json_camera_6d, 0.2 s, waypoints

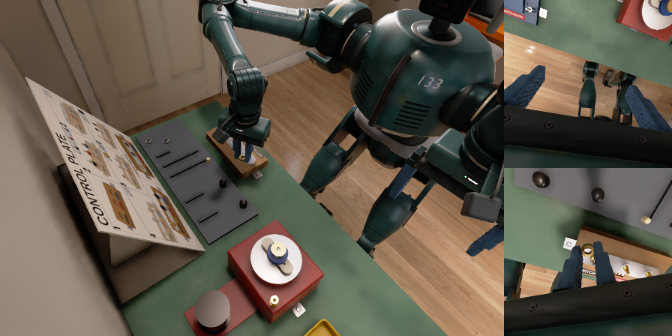R -23 -32 795, -5 63 77, -92 -32 20, 17. L 258 68 452, -5 63 78, -67 -60 44, 110. Base. Camera 678, 5 -63 -78
{"right": {"position": [-0.023, -0.032, 0.795], "rotation": [-0.377, 0.705, -0.601, -0.925, -0.324, 0.200], "gripper": 0.017}, "left": {"position": [0.258, 0.068, 0.452], "rotation": [-0.741, 0.501, -0.447, -0.670, -0.598, 0.440], "gripper": 0.110}, "base": [0.000, 0.000, 0.000]}

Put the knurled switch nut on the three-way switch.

{"right": {"position": [-0.010, -0.053, 0.819], "rotation": [-0.151, 0.765, -0.626, -0.987, -0.148, 0.057], "gripper": 0.000}, "left": {"position": [0.258, 0.068, 0.452], "rotation": [-0.741, 0.501, -0.447, -0.670, -0.598, 0.440], "gripper": 0.110}, "base": [0.000, 0.000, 0.000]}
